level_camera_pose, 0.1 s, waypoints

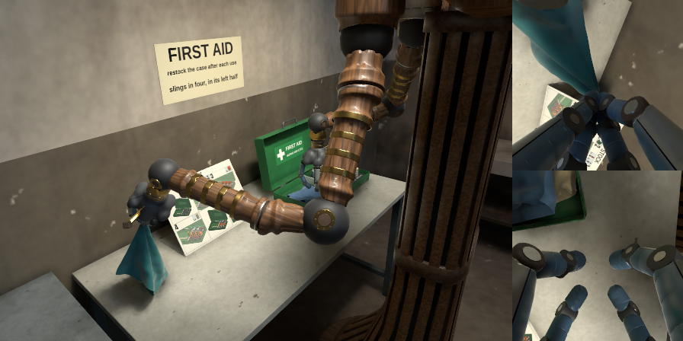R 233 680 1387, 0 100 0, -12 0 -99, 45, tips 0 -32 179, 32 0 179, 0 32 179, -32 0 179. L -379 559 953, -45 74 49, -87 -25 -43, 0, tips 0 9 181, 10 0 184, 0 -10 184, -9 0 183. Base. Camera 1678, -2 40 92, 100 5 0
R558670597500600500488500401045t500500500i500500500m500500500r500500500 L405640488455574549413475457000t500500500i500500500m500500500r500500500 B500500500

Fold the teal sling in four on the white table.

L413630488458575552411479459000t500471480i455500469m500545469r545500469
